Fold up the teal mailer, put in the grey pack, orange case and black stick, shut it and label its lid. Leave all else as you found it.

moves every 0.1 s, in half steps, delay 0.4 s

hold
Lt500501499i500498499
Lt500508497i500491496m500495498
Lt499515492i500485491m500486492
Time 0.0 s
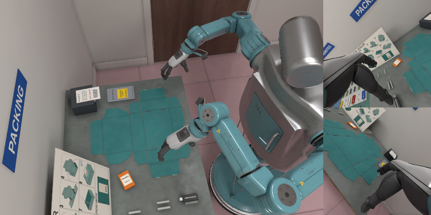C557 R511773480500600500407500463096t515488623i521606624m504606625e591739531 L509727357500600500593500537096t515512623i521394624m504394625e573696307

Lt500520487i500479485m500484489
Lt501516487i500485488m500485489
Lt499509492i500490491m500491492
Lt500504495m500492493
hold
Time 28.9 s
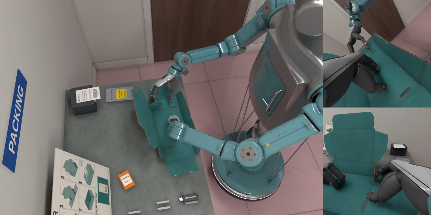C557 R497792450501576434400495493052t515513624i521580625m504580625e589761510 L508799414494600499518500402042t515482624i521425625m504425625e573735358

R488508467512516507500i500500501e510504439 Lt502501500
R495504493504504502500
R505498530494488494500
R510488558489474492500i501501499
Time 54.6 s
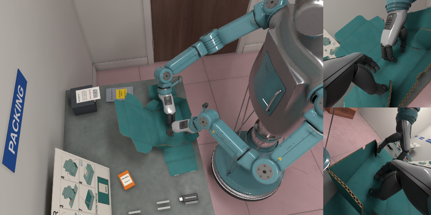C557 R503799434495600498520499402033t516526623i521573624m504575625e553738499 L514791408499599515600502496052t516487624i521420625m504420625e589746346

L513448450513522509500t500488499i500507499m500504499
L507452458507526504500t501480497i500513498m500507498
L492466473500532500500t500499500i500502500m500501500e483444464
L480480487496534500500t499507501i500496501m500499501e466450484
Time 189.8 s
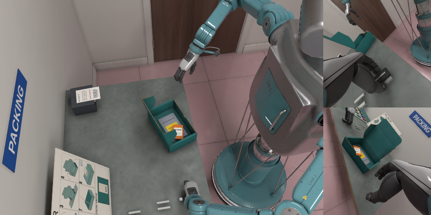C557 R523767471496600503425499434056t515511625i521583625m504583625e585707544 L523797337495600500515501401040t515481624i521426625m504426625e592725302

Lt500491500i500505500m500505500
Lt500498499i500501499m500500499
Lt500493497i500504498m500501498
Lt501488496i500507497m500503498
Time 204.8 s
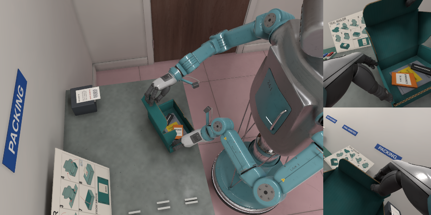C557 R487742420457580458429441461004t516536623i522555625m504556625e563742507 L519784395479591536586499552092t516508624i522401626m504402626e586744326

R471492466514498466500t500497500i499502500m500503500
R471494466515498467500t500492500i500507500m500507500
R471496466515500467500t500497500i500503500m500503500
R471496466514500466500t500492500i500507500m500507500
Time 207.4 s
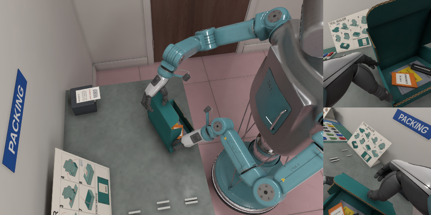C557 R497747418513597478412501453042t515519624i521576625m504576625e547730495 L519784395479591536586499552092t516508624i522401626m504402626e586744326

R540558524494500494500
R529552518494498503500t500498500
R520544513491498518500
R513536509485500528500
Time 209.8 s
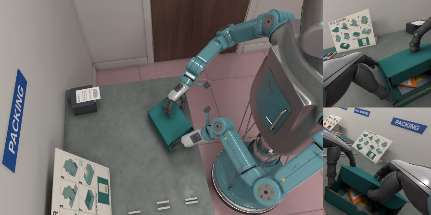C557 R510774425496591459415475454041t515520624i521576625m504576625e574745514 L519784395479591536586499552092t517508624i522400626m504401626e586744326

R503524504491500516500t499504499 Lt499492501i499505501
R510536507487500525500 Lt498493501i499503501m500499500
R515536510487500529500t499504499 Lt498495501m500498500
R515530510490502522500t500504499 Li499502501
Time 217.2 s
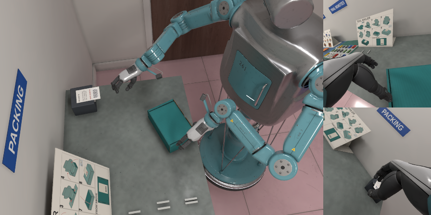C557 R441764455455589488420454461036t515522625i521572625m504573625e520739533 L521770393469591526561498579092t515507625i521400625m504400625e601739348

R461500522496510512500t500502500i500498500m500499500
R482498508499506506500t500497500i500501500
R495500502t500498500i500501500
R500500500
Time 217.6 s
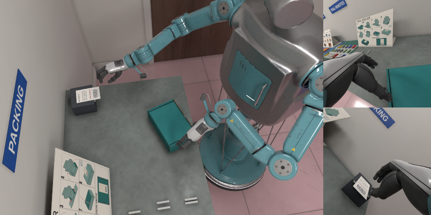C557 R424763465441580491423441475026t515527624i521568625m504570625e521742529 L521770393469591526561498579092t515507625i521400625m504400625e601739348

hold
hold
hold
R503500499
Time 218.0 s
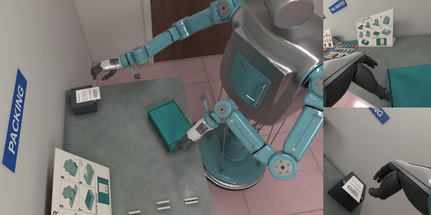C557 R421763467439579492424439477029t515525624i521569625m504569625e521743527 L521770393469591526561498579092t515507625i521400625m504400625e601739348

hold
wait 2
R511520492496500512500t500501500i500499500
R523542487495498522500t500508499i500495499m500498500e552552476
R530552487494498528500t500501500i500499500m501500500e568564462
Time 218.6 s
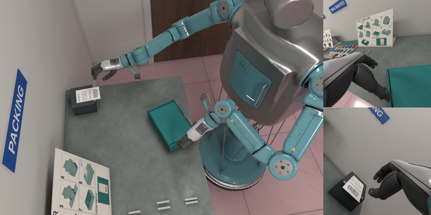C557 R421763467439579492424439477029t515525624i521569625m504569625e521743528 L521770393469591526561498579092t515507625i521400625m504400625e601739348

R525548488494498528500t501509498i500494499m500497500e573564444
R517538489495500522500t500499501i500500501m500499501e566556431
R510530494498500517500t500503500i500498500m500499500e554542429
R505522498499500515500t501511497i500493498m500496499e539528439
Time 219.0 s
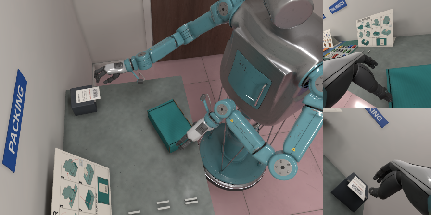C557 R425770464427568488435427479023t515529624i521566625m504568625e530752523 L521770393469591526561498579092t515507625i521400625m504400625e601739348

R504528497498500512500t500498500i500501500m500498500e520514463
R500530496498500517500e489496503
R497526496496498520500t499493502i500504501
R492524498494496524500
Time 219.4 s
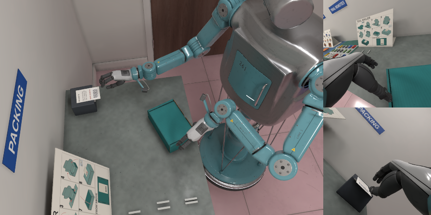C557 R427776463420559487444419481015t516534623i521562625m504566625e542761510 L521770393469591526561498579092t515507625i521400625m504400625e601739348

R488526498495496522500t500501500i500498500m500498500
R478514495496498516500t500505499i500497499m500498499
R470504493t500502500i500499500m500498500
R465500493t500503500i500498500m500499500
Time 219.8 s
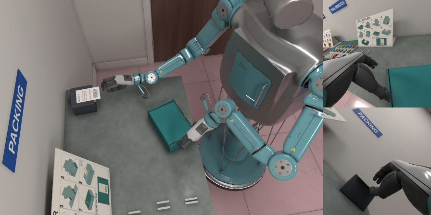C557 R426782462413547484455412483021t515529624i521565625m504565625e536759512 L521770393469591526561498579092t515507625i521400625m504400625e601740348

R469502495t501511497i499493498m500496499
R480500496t500501500i499500500m500499500
Rt500507498i500496499m500497499
Rt499494502i501503502m500501501
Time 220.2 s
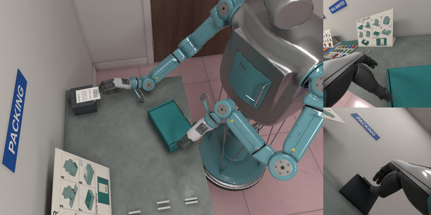C557 R421783461410540483462409484015t515532624i521563625m504563625e527755507 L521770393469591526561498579092t515507625i521400625m504400625e601740348

Rt499497502i501501501m500499501
R500500500502500501500t500500502i500498501m500496501
Rt500504500i500495500m500495500
R500500500t500506500i500495500m500494500
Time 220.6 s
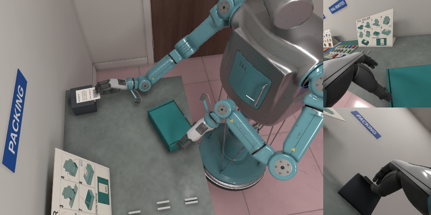C557 R418783461410541483462409484007t515538623i521559625m504560625e525753505 L521770393469591526561498579092t515507625i521400625m504400625e601740348

Rt500506500i500494500m500494500
Rt500505500i500494500m500495500
Rt501507497i500495498m500498498
Rt502521491i499488494m501494496
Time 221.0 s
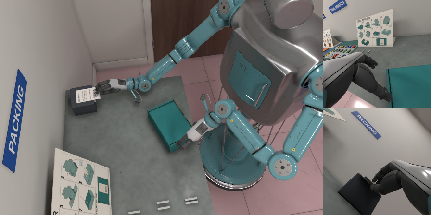C557 R418783460410540483462409484002t515538625i521556626m504556626e525753505 L521770393469591526561498579092t515507625i521400625m504400625e601740348

Rt504533482i498480489m501490494
Rt505535480i498477487m501488493
Rt505533481
R503500499 L500500500500502500500t500499500i500503500m500503500
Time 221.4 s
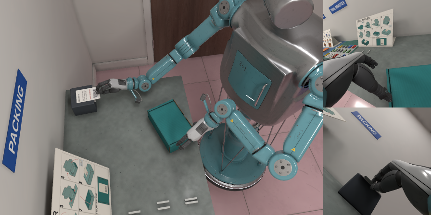C557 R418783461410540483462409484000t515542624i522554625m505553625e525753505 L521770393469591526561498579092t515507625i521400625m504400625e601740348

R504488500 L497500501494514499500t500498500i500502500m500501500
R509468500499500497500 L493498501489526499500t500491502i500506501m500503500
R522436501501500494500t504532482 L493496501488532498500t500497500i500503500m500504500
R534416500502500492500e568532525 L493496501488534498500t500500499i500501500m500501500
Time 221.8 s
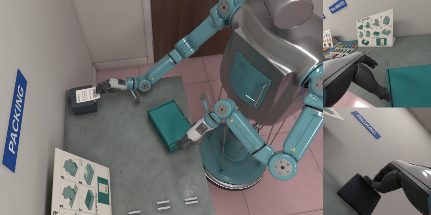C557 R418782461410540483462409484000t515543623i520553625m507553625e525753505 L520770393469592526562499578089t515506625i521402626m504401625e601739348

R559432491500496496500e581536510 L493498501487536500500t500493500i500505500m500503500
R584458479499492502500e586534505 L493498501487534500500t500500499i500503500m500505500
R598480473499492506500 L493498501488534498500t500498500i500503500
R600492470498492508500 L491498500488534498500t500499499i500503499m500505500
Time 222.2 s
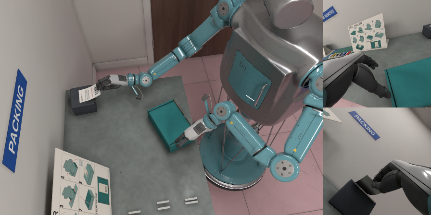C557 R422771461412544483459411484000t515544623i520553625m507553625e533758511 L519770393476594524577504564082t515501625i521405626m504404625e601736344

R602498466498492508500 L491498500488534498500m500504500
R602500466496490507500 L493498501488534498500t500497500i500504500m500505500
R603500469496490507500m498487493 L493498501488534498500t500495500i500504500m500504500e492470485
R601500468498490508500 L493498501488534498500i500506500m500505500
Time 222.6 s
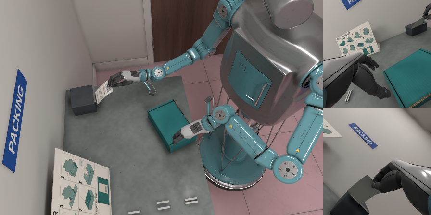C557 R441766456412542478462409482000t515544623i520553625m507553625e551763514 L518769393483596520591508542074t515498625i521410626m504409625e600731341

R602500466498490508500e552496521 L492498502487534500500t500496500i500504500
R601500468496490507500t506531483i499477488m504490495 L492498502487534500500t500496500i500505500m500505500
R601502468496492507500 L495498502488534498500t500496500
R601502468498492508500 L493498501488532498500t500496500i500504500m500505500
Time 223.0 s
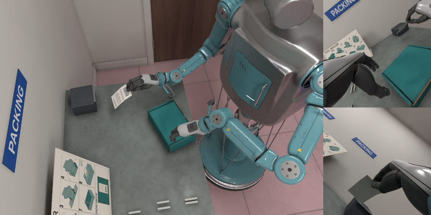C557 R463765449412537471467407481000t514544623i520553625m501552624e564764520 L517769393489598514598509517063t515493625i521415625m505415625e599725338

R601500468498490508500m500487493 L493498501488532498500t500496500
R601500468496490507500e536492513 L494498503488534498500t500496500i500504500m500505500
R601500468496490507500e537492506 L494498503488534498500t500496500
R597504468499490506500m498486492 L493500501489532499500t500496500
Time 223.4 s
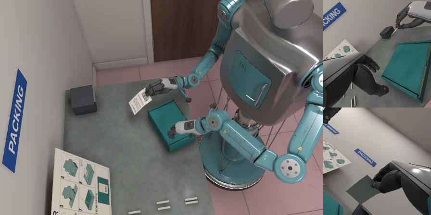C557 R488765441412531465474405481000t516544623i521553625m506553625e574762523 L515769393493600506599508488053t515489625i521421625m505421625e596720337

R578524465499492506500 L496498500494520499500i500502500
R556540464497492505500 Lt500491499i500506499m500503499
R528530477 Lt500498500i500501500m499500500
R509512491i497478489m496485491
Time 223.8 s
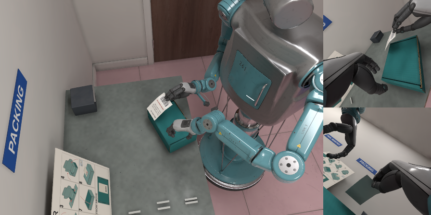C557 R507765435413527459479404482000t516544623i522553625m508553625e581760526 L514768393494600499594505466045t515484625i521424625m505425625e593715336

hold
Lm500499500
Rm499486492 Li500499500
hold
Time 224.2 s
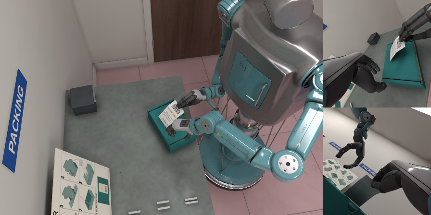C557 R515771430414524455482403482000t516544623i522553625m508553625e581761523 L514768393495600499593504464039t515480624i521426625m504426625e593714336

R497500501i497478488m501488493
Rt505531483m504491495 L502502501
hold
Rm502488493
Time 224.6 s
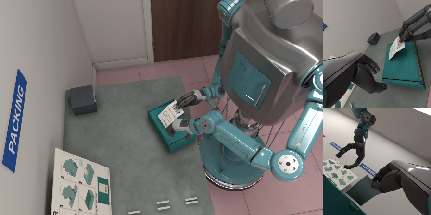C557 R515771430414524455482403482000t515544623i522553625m501552625e581761523 L514768393495600499593504464041t515481625i521425625m504425625e593714336

hold
hold
R483500493t503530483m498486492
R471502487
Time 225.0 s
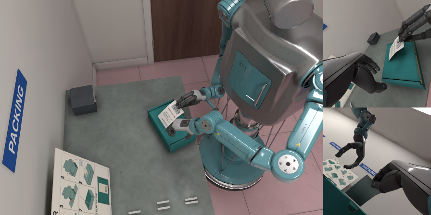C557 R515771430414524455482403482000t516544623i522553625m506553625e580761523 L514769393495600499593504464042t515481625i521425625m504425625e593714336

R480512491
R500524500e500502491
R512532507
R514534508
